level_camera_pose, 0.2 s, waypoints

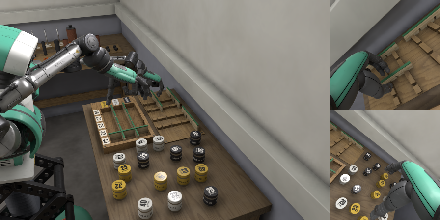R -128 452 786, 0 100 0, 94 0 34, 96, tips 15 -12 123, 24 105 124, 6 106 125, -10 40 67, -22 39 60. L -60 702 1261, -1 100 -1, -95 -1 -30, 24, tips 15 -27 124, 24 -66 125, 6 -66 125, -10 -40 66, -22 -39 60. Base. Camera 1642, 0 54 84, 100 1 0
R468613446500600500594500534096t500500500i500500500m500500500r500500500l500500500 L485676565499600499405499470024t500500500i500500500m500500500r500500500l500500500 B500500500

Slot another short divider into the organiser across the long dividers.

Rm499500500 L487678570500600500406499465024t500501500l501499499
